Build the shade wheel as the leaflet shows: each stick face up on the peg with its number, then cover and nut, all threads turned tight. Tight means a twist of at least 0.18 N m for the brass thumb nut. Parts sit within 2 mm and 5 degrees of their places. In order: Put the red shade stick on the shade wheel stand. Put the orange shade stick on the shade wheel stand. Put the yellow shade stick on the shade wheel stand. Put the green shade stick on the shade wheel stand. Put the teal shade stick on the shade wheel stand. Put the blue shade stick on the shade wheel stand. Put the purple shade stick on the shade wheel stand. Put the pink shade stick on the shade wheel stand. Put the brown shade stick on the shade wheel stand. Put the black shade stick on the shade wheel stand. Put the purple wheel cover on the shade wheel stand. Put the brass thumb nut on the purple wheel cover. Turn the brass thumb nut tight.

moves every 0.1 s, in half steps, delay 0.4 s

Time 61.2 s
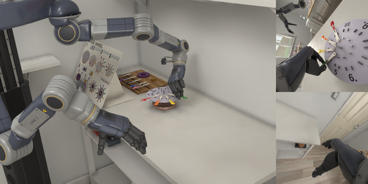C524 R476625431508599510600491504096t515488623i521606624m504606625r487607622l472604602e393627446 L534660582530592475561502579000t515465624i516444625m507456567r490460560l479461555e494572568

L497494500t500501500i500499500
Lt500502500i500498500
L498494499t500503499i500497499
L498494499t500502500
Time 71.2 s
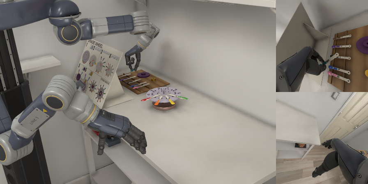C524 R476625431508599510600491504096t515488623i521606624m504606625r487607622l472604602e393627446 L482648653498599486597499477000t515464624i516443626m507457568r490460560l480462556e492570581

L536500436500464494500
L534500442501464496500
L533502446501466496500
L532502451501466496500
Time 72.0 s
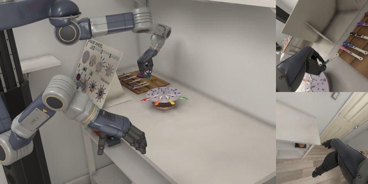C524 R476625431508599510600491504096t515488623i521606624m504606625r487607622l472604602e393627446 L499648624511599490595492531000t515464624i516443626m507457568r490460560l480462556e494566570

L532502469501464498500e500494503
L532502472500466500500
L535502475500466500500
L535502475498464499500
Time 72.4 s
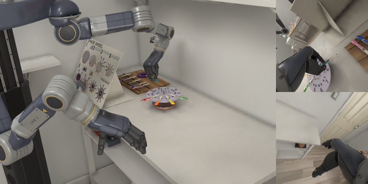C524 R476625431508599510600491504096t515488623i521606624m504606625r487607622l472604602e393627446 L507649616515599494582490556000t515464624i516443626m507457568r490460560l480462556e494564570

L536502476498464499500
L536500476497464500500
L539500476496464502500
L542500475494466500500
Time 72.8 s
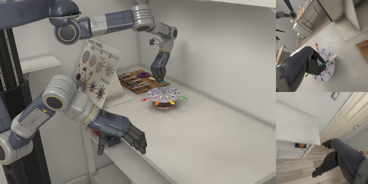C524 R476625431508599510600491504096t515488623i521606624m504606625r487607622l472604602e393627446 L516650610516599499564491577000t515464624i516443626m507457568r490460560l480462556e494563571

L542500475496466499500
L540500474496464499500
L542500473493464499500
L543502474493466499500
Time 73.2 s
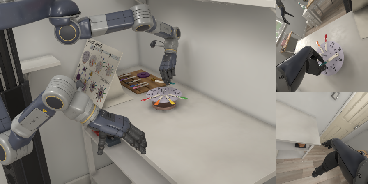C524 R476625431508599510600491504096t515488623i521606624m504606625r487607622l472604602e393627446 L524650605515599500543493590000t515464624i516443626m507457568r490460560l480462556e494564572

L537504479494470498500e502516494
L528506482495476496500e505520491
L516512487498486499500e503516497
L505516494498494499500e501518498
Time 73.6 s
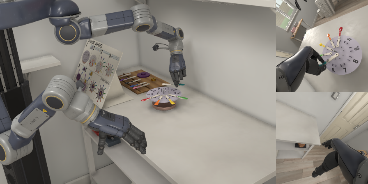C524 R476625431508599510600491504096t515488623i521606624m504606625r487607622l472604602e393627446 L534651599514599500517497598000t515464624i516443626m507457568r490460560l480462556e494564573

Re504500498 L501512498e500520497
Le500516494
hold
L496498499
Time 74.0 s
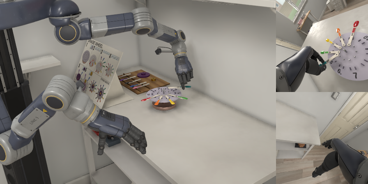C524 R476625431508599510600491504096t515488623i521606624m504606625r487607622l472604602e393627446 L540654596515599499502500600000t515464624i516443626m507457568r490460560l480462556e494568572

hold
hold
L497502500501500496500
L497504500501500493500
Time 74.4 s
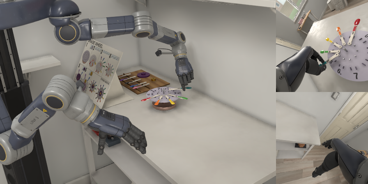C524 R476625431508599510600491504096t515488623i521606624m504606625r487607622l472604602e393627446 L540655596516599499502500600000t515464624i516443626m507457568r490460560l480462556e494570571

L496504499500500494500
L496502499500500494500
hold
L497498500
hold
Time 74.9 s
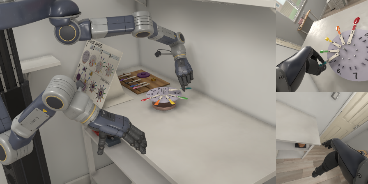C524 R476625431508599510600491504096t515488623i521606624m504606625r487607622l472604602e393627446 L540656596519598500502500600000t515464624i516443626m507457568r490460560l480462556e494570571

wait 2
L497506500499500502500
L497512500
L496510499
L496502499500500500500
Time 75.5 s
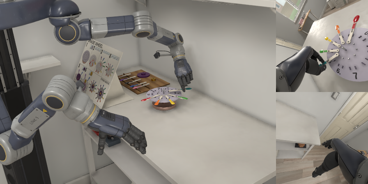C524 R476625431508599510600491504096t515488623i521606624m504606625r487607622l472604602e393627446 L540656596520598499502500600000t515464624i516443626m507457568r490460560l480462556e494570570

L493500499
L493502499
L496504499500500497500
L497504500500500494500
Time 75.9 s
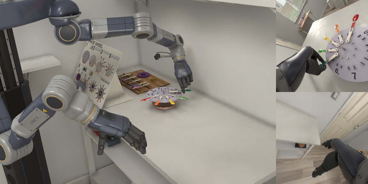C524 R476625431508599510600491504096t515488623i521606624m504606625r487607622l472604602e393627446 L540658596520598499502501600000t515464624i516443626m507457568r490460560l480462556e494572571

L497502500
hold
hold
L497498500500502497500
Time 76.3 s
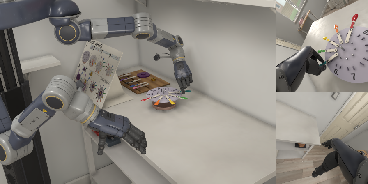C524 R476625431508599510600491504096t515488623i521606624m504606625r487607622l472604602e393627446 L540659596520598499502501600000t515464624i516443626m507457568r490460560l480462556e494572571

L497498500498502496500
L496500499498502490500
L496500499499500486500
L496498499501500490500e502504488
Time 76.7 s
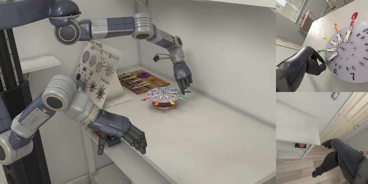C524 R476625431508599510600491504096t515488623i521606624m504606625r487607622l472604602e393627446 L540660596522598499502501600000t515464624i516443626m507457568r490460560l480462556e494572571

hold
hold
hold
hold
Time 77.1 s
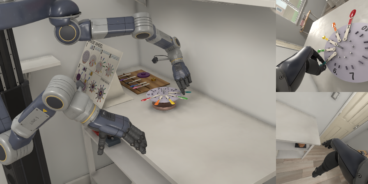C524 R476625431508599510600491505096t515488623i521606624m504606625r487607622l472604602e393627446 L540660596529596497503502600000t515464624i516443626m507457568r490460560l480462556e494572570

Lt500496499i500504499
L497496500t500501500i500501500
L497494500t500502500i500499500
Lt500503500i500497500
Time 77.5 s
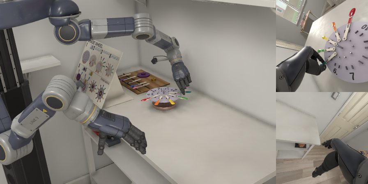C524 R476625431508599510600491504096t515488623i521606624m504606625r487607622l472604602e393627446 L540660596530595497503502600000t515464624i516443626m507457568r490460560l480462556e494572570

Lt500503500i500496500
L497494500t500502500i500497500
L497486500t500501500m500500502r500500502l500500501
L496480499m500500505l499500503
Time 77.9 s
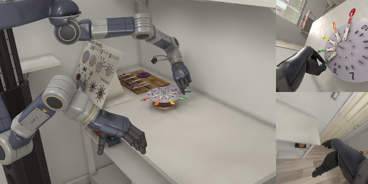C524 R476625431508599510600491504096t515488623i521606624m504606625r487607622l472604602e393627446 L540660596530595498503502600001t515465624i516442626m507457568r490460560l480462556e494572570

L494478500501506498500i499499500
L490476505503512500500m499500504r500500502l500499502
L482478511507518501500r500500502
L477484515510526501500l500499501
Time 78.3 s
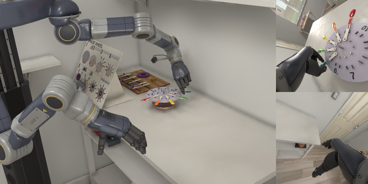C524 R476625431508599510600491504096t515488623i521606624m504606625r487607622l472604602e393627446 L540658596530595497503502600005t515468624i516439626m507457568r491461561l480462556e494571570

L474486515510530501500r500500502l500500501
L472486518510532501500m500500501
L468486520513534500500r500499501
L462488520513534500500
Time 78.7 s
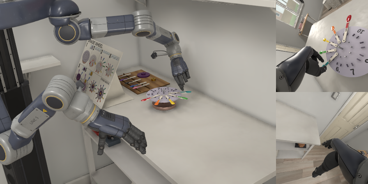C524 R476625431508599510600491504096t515488623i521606624m504606625r487607622l472604602e393627446 L537653598529596498514498599005t515468624i515438626m506457573r491461564l479461559e494568569

L456490523511532499500
L452490525513532498500
L447490528514534499500
L442492532511534499500
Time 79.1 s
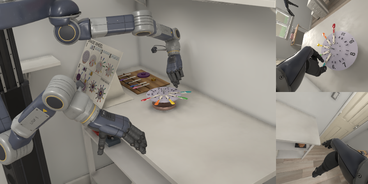C524 R476625431508599510600491504096t515488623i521606624m504606625r487607622l472604602e393627446 L532651601529596499536490593005t515468624i515438626m506457574r491460565l479461560e495568568

L442494534508534499500
L445496537507534501500
L452498538506534502500
L460500537503534503500
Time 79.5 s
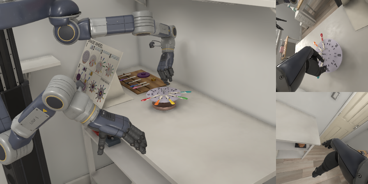C524 R476625431508599510600491504096t515488623i521606624m504606625r487607622l472604602e393627446 L522649607530595500558481579005t515468624i515438626m506457574r491460566l479461560e495568564

L466500537502534504500
L472500536503536503500
L476502535502536501500
L477502533500534503500
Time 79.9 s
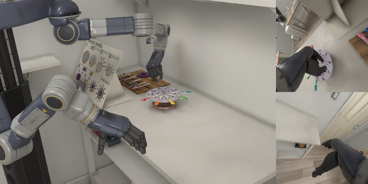C524 R476625431508599510600491504096t515488623i521606624m504606625r487607622l472604602e393627446 L509649617530595497579478557005t515468624i515438626m506457574r491460566l479461560e495570564

L478504532500534503500
L481504531500536503500
L481504531500536503500
L481504528500534503500
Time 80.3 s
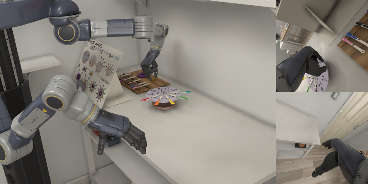C524 R476625431508599510600491504096t515488623i521606624m504606625r487607622l472604602e393627446 L504649624526596490592479533005t515468624i515438626m506457574r491460566l479461560e494573567

L484504528502534504500
L483504530502534504500
L481506528502534504500
L482506527502536504500
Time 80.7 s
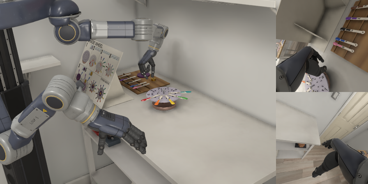C524 R476625431508599510600491504096t515488623i521606624m504606625r487607622l472604602e393627446 L500650630520596483598481510005t515468624i515438626m506457574r491460566l479461560e494575569

L482506527502536504500e498522493
L481506526502534504500
L481508526503534505500
L481508526503534505500
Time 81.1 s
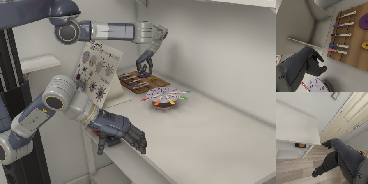C524 R476625431508599510600491504096t515488623i521606624m504606625r487607622l472604602e393627446 L496652637512597480597484484005t515468624i515438626m506457574r491460566l479461560e494578570

L479510524505534504500
L476510525505534504500
L475512523506534505500
L475514523506536505500
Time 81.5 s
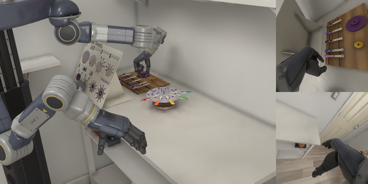C524 R476625431508599510600491504096t515488623i521606624m504606625r487607622l472604602e393627446 L492654643503598479590488458005t515468624i515438626m506457574r491460566l479461560e493583569

L476518522506536505500
L475520523507532504500
L477520520506528502500
L480522514506522502500
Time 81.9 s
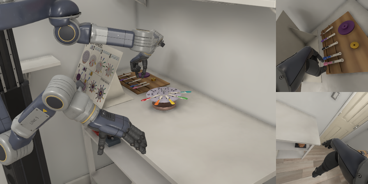C524 R476625431508599510600491504096t515488623i521606624m504606625r487607622l472604602e393627446 L487656649494598482576493435005t515468624i515438626m506457574r491460566l479461560e493586566

L488526508504512501500
L494526500
L497516500500502500500
hold
